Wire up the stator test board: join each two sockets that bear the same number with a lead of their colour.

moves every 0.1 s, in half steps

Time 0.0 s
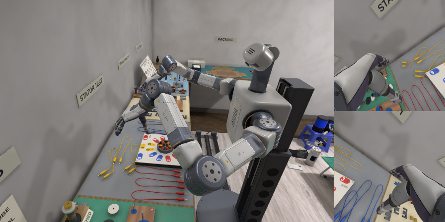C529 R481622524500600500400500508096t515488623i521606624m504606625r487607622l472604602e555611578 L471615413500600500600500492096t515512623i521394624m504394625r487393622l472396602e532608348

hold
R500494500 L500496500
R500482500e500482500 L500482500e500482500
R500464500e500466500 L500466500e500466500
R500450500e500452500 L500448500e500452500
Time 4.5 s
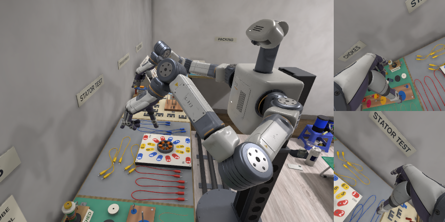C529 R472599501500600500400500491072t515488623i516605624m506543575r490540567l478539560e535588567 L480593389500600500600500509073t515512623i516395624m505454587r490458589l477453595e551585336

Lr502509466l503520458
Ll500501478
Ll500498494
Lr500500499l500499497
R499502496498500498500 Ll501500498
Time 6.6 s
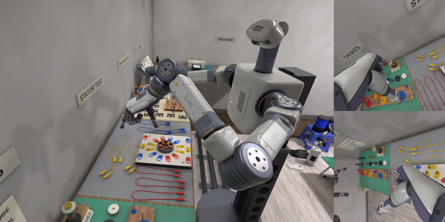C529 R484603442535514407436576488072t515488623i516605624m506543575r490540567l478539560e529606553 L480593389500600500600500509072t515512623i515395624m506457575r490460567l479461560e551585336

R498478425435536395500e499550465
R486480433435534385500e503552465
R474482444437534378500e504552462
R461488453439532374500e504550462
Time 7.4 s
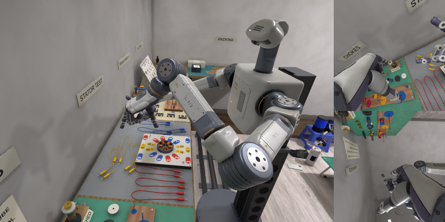C529 R468595423441450436546544423072t515488623i516605624m506543575r490540567l478539560e530624539 L480592389500600500600500509072t515512623i515395624m506457575r490460567l479461560e551585336

R445528489433524375500
R448540495434524379500
R456554495432524380500e507530464
R465564497430524384500e505524466
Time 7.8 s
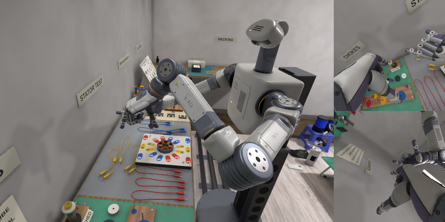C529 R456604422407495463537466413072t515488623i516605624m506543575r490540567l478539560e531629532 L480593389500600500600500509072t515512623i515395624m506457575r490460567l479461560e551585336

R473572498429526386500e507526466
R482574500431528394500e509524465
R490572500432532400500e507520466
R497566505433536408500e506516468
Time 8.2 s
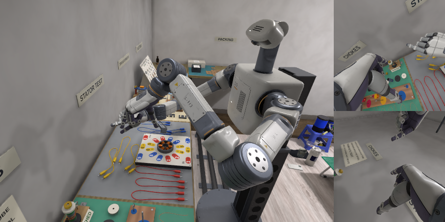C529 R452621423417546469479422440072t515488623i516605624m506543575r490540567l478539560e532634525 L480592389500600500600500509072t515512623i515395624m506457575r490460567l479461560e551585336

R502560508435540416500e504512469
R506552511439542425500e504510471
R511546512445544432500e502506473
R515540513448544439500e500506473
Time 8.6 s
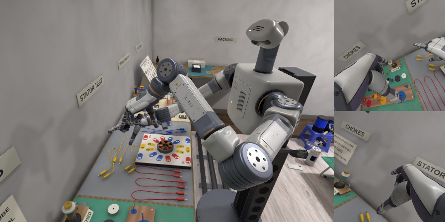C529 R454633424440571463428432486072t515488623i516605624m506543575r490540567l478539560e533636520 L480592389500600500600500509072t515512623i515395624m506457575r490460567l479461560e551585336

R517538515454544444500e501504475
R519536514457544450500e501504477
R522534516462544457500e499502478
R526532515467542462500e500502480
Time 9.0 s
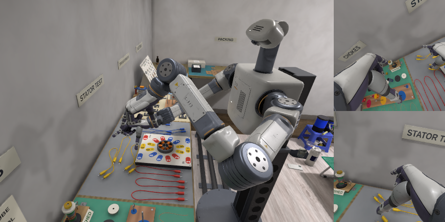C529 R458639426453577457412458523072t515488623i516605624m506543575r490540567l478539560e534637515 L480592389500600500600500509072t515512623i515395624m506457575r490460567l479461560e551585336

R525528513473538467500e500502482
R523522512477534470500e501500484
R523520512481530475500e501502484
R521516512485526479500e501500487
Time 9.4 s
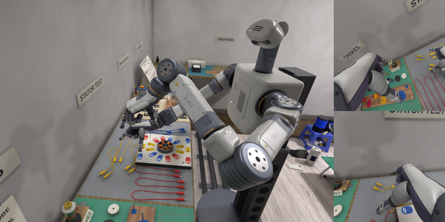C529 R463645429459578453416487552072t515488623i516605624m506543575r490540567l478539560e534637512 L480592389500600500600500509072t515512623i515395624m506457575r490460567l479461560e551585336

R519516510488522482500e500502490
R514510507491518488500e498498490
R509508504494514491500e498500492
R507504503497508495500
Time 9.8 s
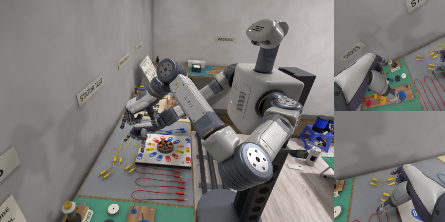C529 R467647431460578453423499564072t515488623i516605624m506543575r490540567l478539560e534638511 L480593389500600500600500509072t515512623i515395624m506457575r490460567l479461560e551585336

hold
hold
hold
hold
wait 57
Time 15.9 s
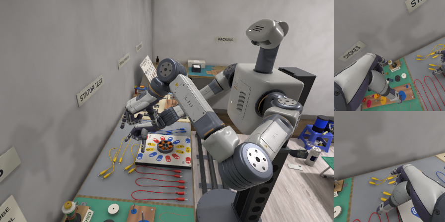C529 R467648431460579453424500564072t515488623i516605624m506543575r490540567l478539560e534638510 L480593389500600500600500509072t515512623i515395624m506457575r490460567l479461560e551585336

R495530497509494494500t500505501i500495501 L509524486509520496500t500495502i500510502
R490566492518486488500t500512501i500489501 L518548470520540490500t500488502i500517502
R487600486525478482500t500512501i500487501e498496490 L525564456526554488500t500489501i500516501
R486612481528476480500t500513500i500487500e496494482 L525564454528556488500t500488500i500511500
